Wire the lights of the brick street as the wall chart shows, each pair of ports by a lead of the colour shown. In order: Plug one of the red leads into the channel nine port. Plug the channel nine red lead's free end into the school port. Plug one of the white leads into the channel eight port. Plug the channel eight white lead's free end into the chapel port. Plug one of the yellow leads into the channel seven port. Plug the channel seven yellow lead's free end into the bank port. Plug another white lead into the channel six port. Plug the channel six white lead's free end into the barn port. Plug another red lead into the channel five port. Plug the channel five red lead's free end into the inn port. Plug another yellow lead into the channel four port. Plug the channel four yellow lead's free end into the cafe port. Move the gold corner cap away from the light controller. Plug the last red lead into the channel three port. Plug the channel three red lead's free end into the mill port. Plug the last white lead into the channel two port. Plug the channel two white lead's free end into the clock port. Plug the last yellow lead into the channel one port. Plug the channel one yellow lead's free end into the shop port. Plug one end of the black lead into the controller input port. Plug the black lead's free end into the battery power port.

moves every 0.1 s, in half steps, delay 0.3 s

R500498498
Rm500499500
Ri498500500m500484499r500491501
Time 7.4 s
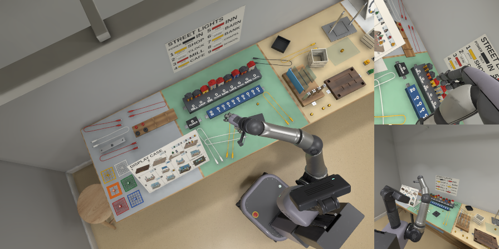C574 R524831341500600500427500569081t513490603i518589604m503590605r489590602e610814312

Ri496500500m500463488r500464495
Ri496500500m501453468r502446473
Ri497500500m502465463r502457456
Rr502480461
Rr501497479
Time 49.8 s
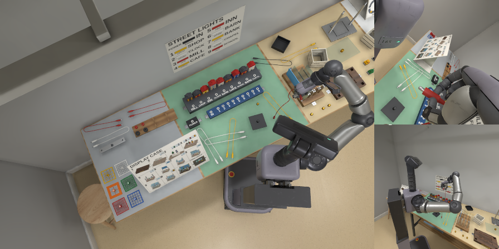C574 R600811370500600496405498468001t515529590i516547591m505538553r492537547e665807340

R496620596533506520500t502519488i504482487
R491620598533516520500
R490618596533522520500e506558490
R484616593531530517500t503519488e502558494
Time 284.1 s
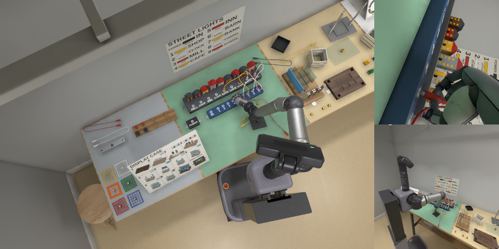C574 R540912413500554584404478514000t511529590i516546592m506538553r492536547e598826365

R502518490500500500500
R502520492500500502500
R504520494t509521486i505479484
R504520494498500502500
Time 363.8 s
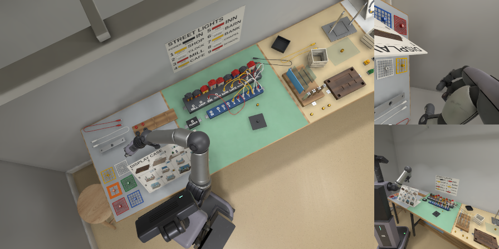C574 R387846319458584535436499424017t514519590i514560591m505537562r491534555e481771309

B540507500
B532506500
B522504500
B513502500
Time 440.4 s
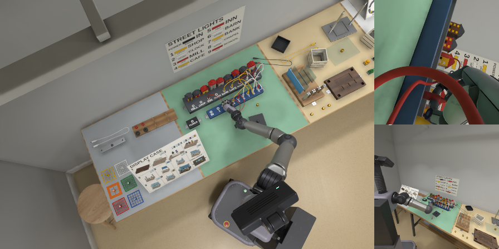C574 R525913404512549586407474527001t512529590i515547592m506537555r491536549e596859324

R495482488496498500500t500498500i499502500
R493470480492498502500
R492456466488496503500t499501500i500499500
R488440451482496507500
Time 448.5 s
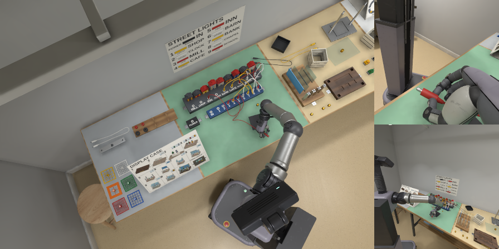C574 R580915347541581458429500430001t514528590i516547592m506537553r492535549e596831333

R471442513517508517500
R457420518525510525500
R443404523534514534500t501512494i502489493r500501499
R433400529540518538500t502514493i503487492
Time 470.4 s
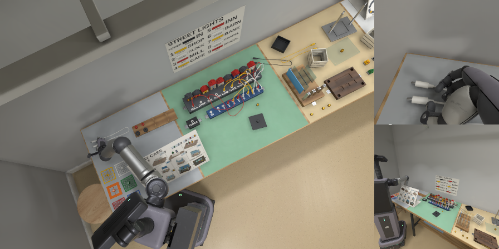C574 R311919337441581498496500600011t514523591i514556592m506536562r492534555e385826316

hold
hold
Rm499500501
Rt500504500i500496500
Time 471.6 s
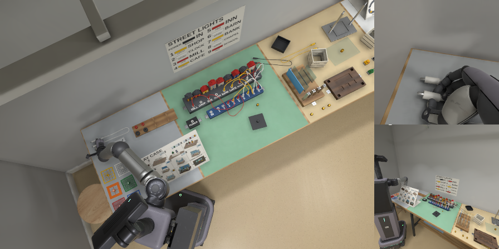C574 R307924337441581498496500600003t515527591i515550592m505536562r492534555e382832312

R500496496t503520488m500500497
R500484494t503520488m500500497r500500498
R500464496r500500498
R500448498t502517490i503485491m500500497r500500498
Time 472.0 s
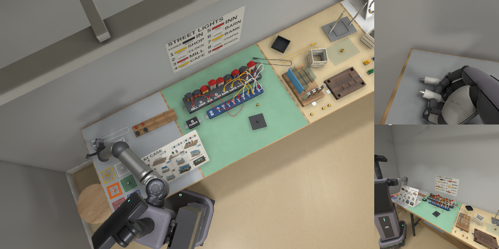C574 R307924337441581498496500600000t515528590i516546590m505536560r492534553e382832312

R502448498t501512494i502489495r500500498
R502458498t501509495i501491496m500500497r500500498
Rr500501498
R500486498m500501498r500501498
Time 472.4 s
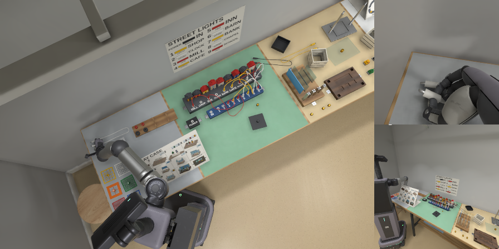C574 R307920337441581498496500600000t515529590i516546590m505536557r492534551e382828313

R500494498
hold
Rt504510496m500501499r500501499
hold
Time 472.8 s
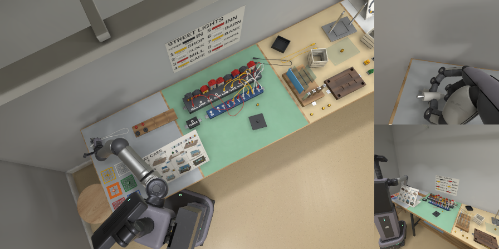C574 R307915337441581498496500600000t513529590i522545591m505536554r492534548e384824315

R500494498500496500500
R500486498500490500500t505510495i496491494r500501500
R500472498500478498500
R500454498500464498500
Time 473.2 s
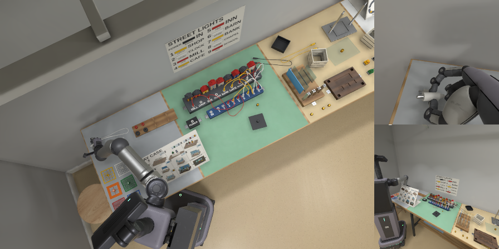C574 R307914337441581498496500600000t513529590i522545591m505538553r492535547e384824315

R500434498502450496500i502492495
R500418498502438494500
R498404496504430492500
R496396492505428488500
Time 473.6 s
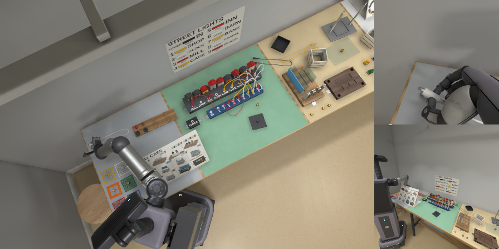C574 R307911337442581492486500599002t517528590i516546591m505538552r492536547e386821317

R494388490509428486500i501489493
R495382488513432485500t500509496i500490494
R495378486517434483500t500512495i501488493
R495376482519436481500t500514493i502487491
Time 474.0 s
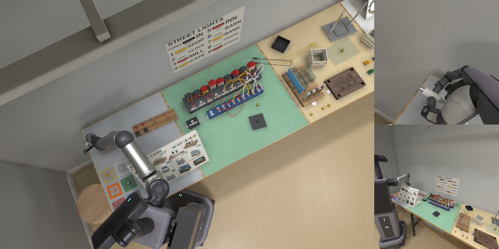C574 R307897336452584474451500587002t517528590i517547592m505538552r492536547e393810320

R495378480523436481500t501516492i502485489
R497380476529438481500t501518490i502483487
R501382474533438484500t501513493i502487491r500500499
R503382474537440486500t500509496i502491495
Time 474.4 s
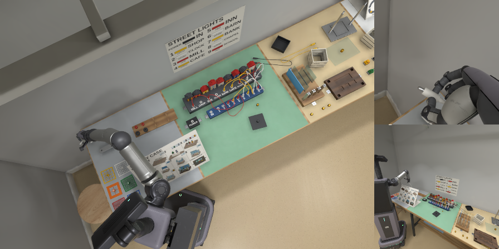C574 R306878334472590466421499562001t517529590i517547592m505538552r492536547e394795315

R505384474539440488500
R509386472543442490500e512450457
R511388474546442494500i501490494
R515390475548444498500
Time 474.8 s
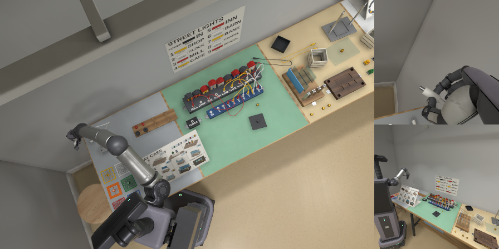C574 R307858331492597477405499530001t516529590i516547591m505538552r492536546e394785308

R517390477548444502500
R519392479548444506500
R519390485546444510500
R520390491543442512500
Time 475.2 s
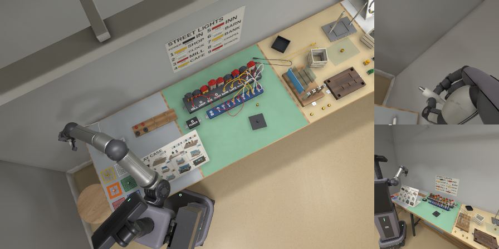C574 R308840328499600501400499497002t516528590i515547591m505538552r492536546e398777301

R522390493541442516500
R524390491539442518500
R531392481533440520500
R540394466529440521500
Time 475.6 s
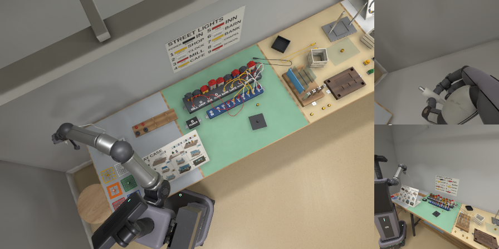C574 R311822326490596526406499465002t516528590i516547591m505538552r492536546e405771299

R549396444523438521500
R558400423517436519500
R564400405513436517500t500512494i502488492r500500501
R567400395509436514500t501514493i503487491e555514527
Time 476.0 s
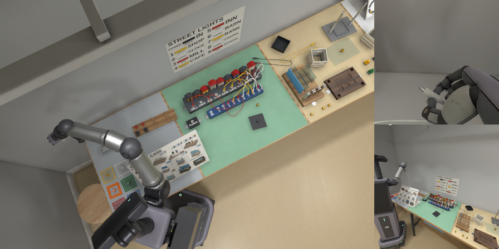C574 R315804324469587537423500436002t516528590i516547591m505538552r492536546e416769303

R569396387507440514500t501516491i503485489e540522534
R570394383505442514500t502518489i503483487e527522531
R570392381505446516500t502519488i504482486e517516521
R568392375505448520500t502520488i504481486e505514516
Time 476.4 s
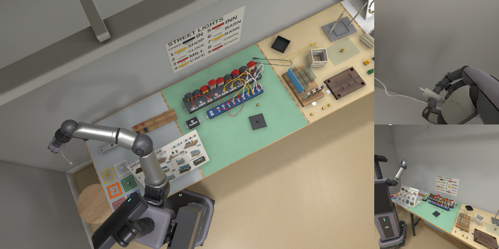C574 R323790313449580531447500415001t516528590i516546591m505538552r492536547e427769306

R564390373503452526500e493516518
R558392373503454530500e479516517
R552392374500454534500e465514512
R548392376498456538500e456508504
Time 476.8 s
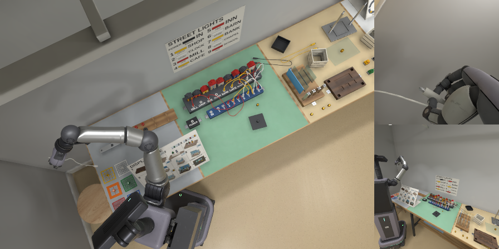C574 R335770291433573513481501402001t515529590i516546591m505538552r492536547e431772310

R544392372494456536500e455494486
R544390368493458532500e460478466
R544394370493460526500
R544404378495466520500
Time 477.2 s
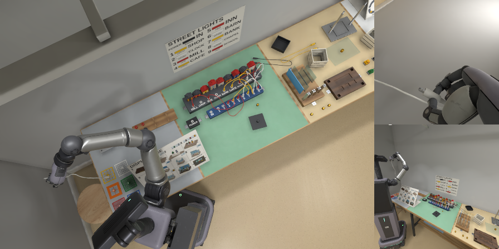C574 R344752269419559495507501400000t515529590i516546591m505538552r492536547e426774312

R537420398495472514500
R528440423496480508500
R518462451498488504500
Rt503518489i504483487
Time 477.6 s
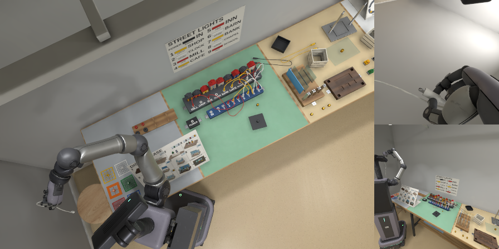C574 R352734248415545474529500404000t514529590i516546591m505538552r492536547e420769304

Rt502514493i503486491r500500499
Rt502509496i502490494m500500499
Rt501509496i502491494
hold
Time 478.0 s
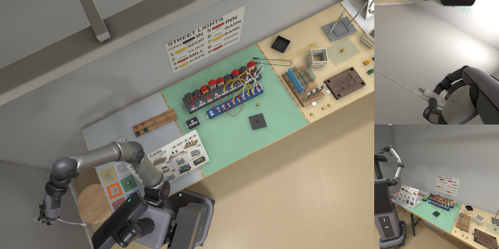C574 R356726238416542466538500407000t514529590i516546591m505538552r492536547e417765297

Rm500500501
hold
R498500496
R496500496
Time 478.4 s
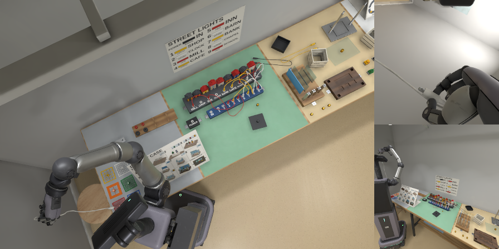C574 R356726238416542466538500407002t515528591i516546591m505538552r492536546e417765297

hold
hold
hold
hold
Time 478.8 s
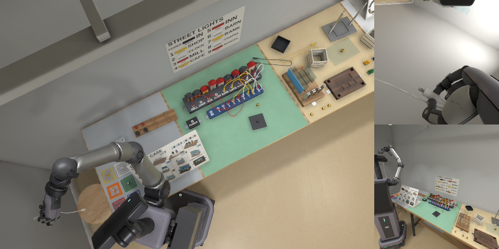C574 R356726238416542466538500407002t515528591i516546591m505538553r492536546e417765297

hold
hold
hold
hold
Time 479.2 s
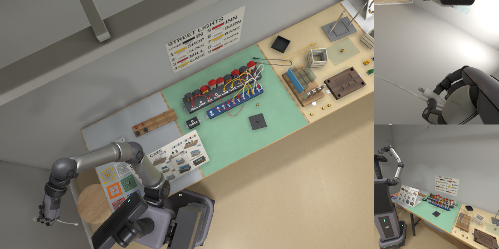C574 R355726238416542466538500407002t515528591i516546591m505538553r492536546e417765297

hold
hold
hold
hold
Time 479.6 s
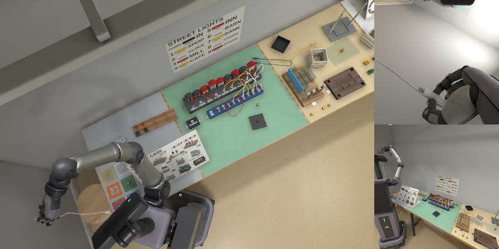C574 R355726238416542466538500407002t515528591i516546591m505538553r492536546e417765297

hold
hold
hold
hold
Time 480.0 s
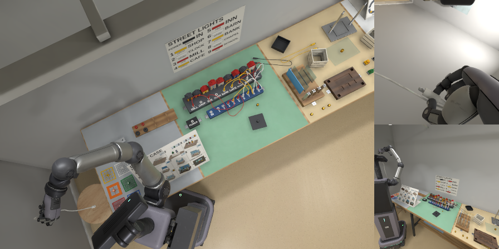C574 R355726238416542466538500407002t515528591i516546591m505538553r492536546e417765297

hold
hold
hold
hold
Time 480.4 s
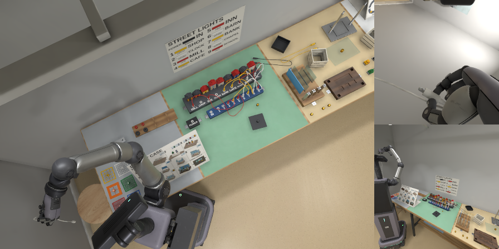C574 R355726238416542466538500407002t515528591i516546591m505538553r492536546e417765297

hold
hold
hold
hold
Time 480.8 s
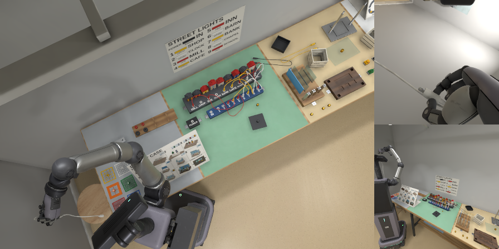C574 R355726238416542466538500407002t515528591i516546591m505538553r492536546e417765297

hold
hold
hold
Rt500510494i502491495r500500501
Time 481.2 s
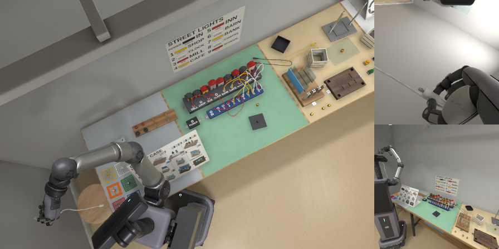C574 R355726238416542466538500407002t515528591i516546591m505538553r492536546e417765297

hold
hold
hold
hold
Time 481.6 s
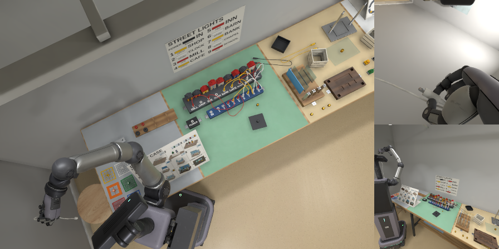C574 R355726238416542466538500407002t515528591i516546591m505538553r492536546e417765297

hold
hold
hold
hold
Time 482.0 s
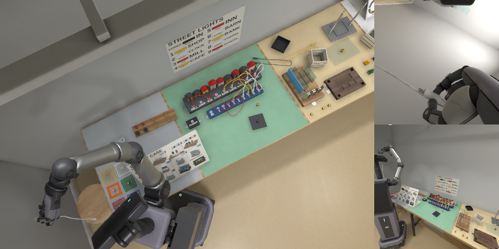C574 R355726238416542466538500407002t514528590i516546591m505538553r492536547e417765297

hold
hold
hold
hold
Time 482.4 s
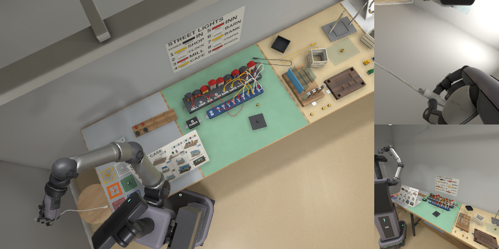C574 R355726238416542466538500407002t514528590i516546591m505538553r492536547e417765297

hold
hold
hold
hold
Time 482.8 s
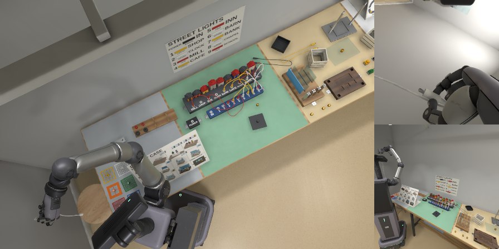C574 R355726238416542466538500407002t514528590i516546591m505538553r492536547e417765297

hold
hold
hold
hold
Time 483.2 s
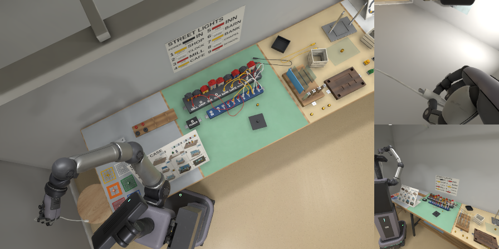C574 R355726238416542466538500407002t514528590i516546591m505538553r492536547e417765297

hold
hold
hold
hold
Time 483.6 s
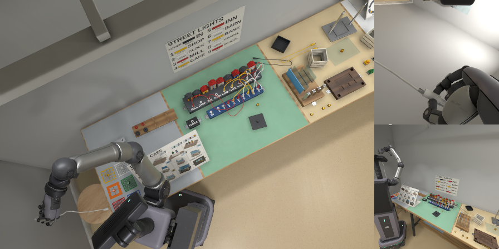C574 R355726238416542466538500407002t514528590i516546591m505538553r492536547e417765297

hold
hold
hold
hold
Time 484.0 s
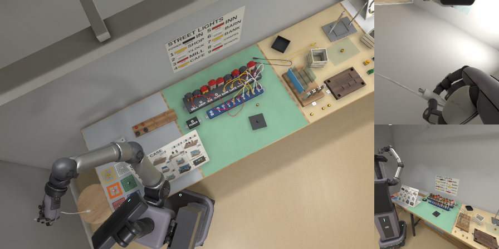C574 R355726238416542466538500407002t514528590i516546591m505538553r492536547e417765297

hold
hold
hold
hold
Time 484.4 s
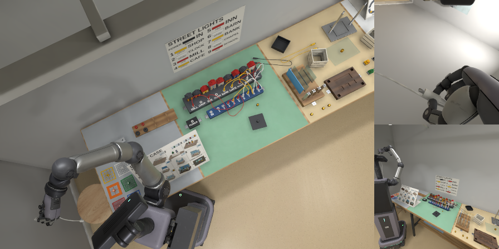C574 R355726238416542466538500407002t514528590i516546591m505538553r492536547e417765297

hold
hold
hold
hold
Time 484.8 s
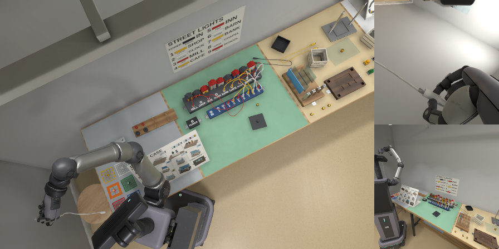C574 R355726238416542466538500407002t514528590i516546591m505538553r492536547e417765297

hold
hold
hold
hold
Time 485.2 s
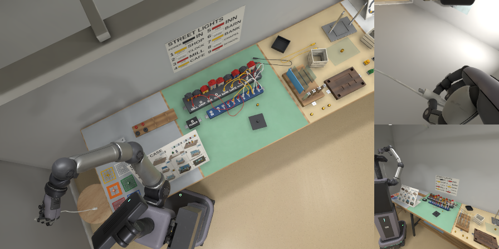C574 R355726238416542466538500407002t514528590i516546591m505538553r492536547e417765297

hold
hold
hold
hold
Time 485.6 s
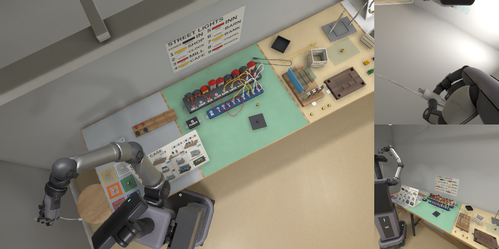C574 R355726238416542466538500407002t514528590i516546591m505538553r492536547e417765297

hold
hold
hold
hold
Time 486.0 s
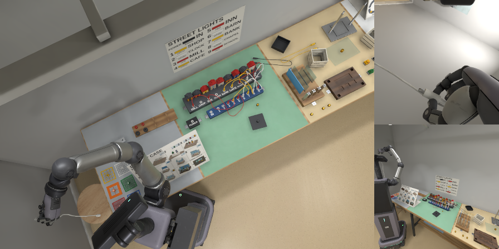C574 R355726238416542466538500407002t514528590i516546591m505538553r492536547e417765297

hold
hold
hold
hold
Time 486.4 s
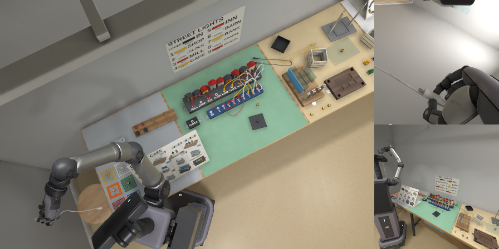C574 R355726238416542466538500407002t514528590i516546591m505538553r492536547e417765297

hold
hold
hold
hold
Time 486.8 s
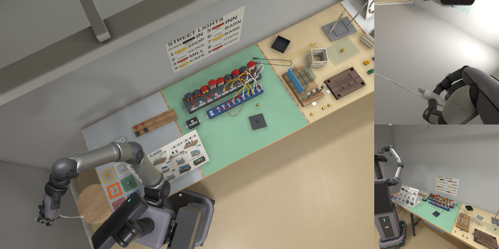C574 R355726238416542466538500407002t514528590i516546591m505538553r492536547e417765297

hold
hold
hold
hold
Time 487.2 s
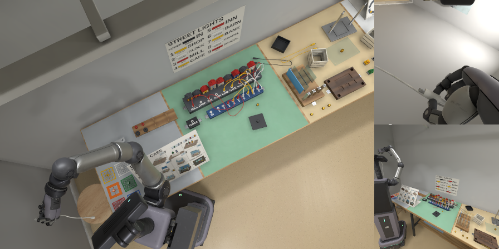C574 R355726238416542466538500407002t514528590i516546591m505538553r492536547e417765297

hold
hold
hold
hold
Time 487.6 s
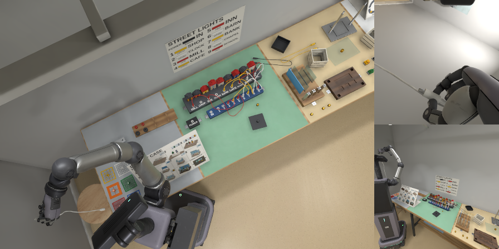C574 R355726238416542466538500407002t514528590i516546591m505538553r492536547e417765297

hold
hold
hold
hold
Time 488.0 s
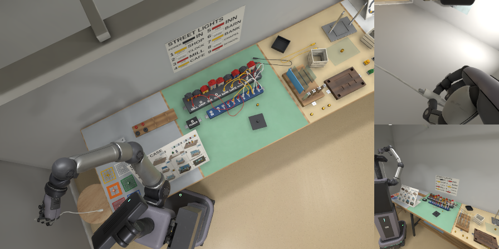C574 R355726238416542466538500407002t514528590i516546591m505538553r492536547e417765297

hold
Rt502510496
hold
hold
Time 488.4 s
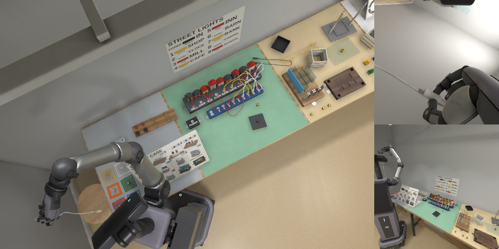C574 R355726238416542466538500407002t514528590i516546591m505538553r492536547e417765297

hold
hold
hold
hold
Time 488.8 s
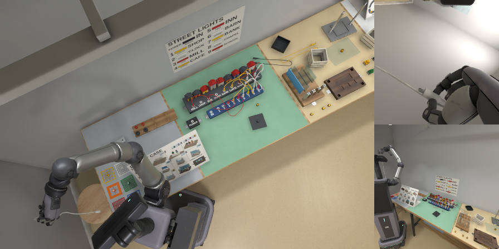C574 R355726238416542466538500407002t514528590i516546591m505538553r492536547e417765297

hold
hold
hold
hold
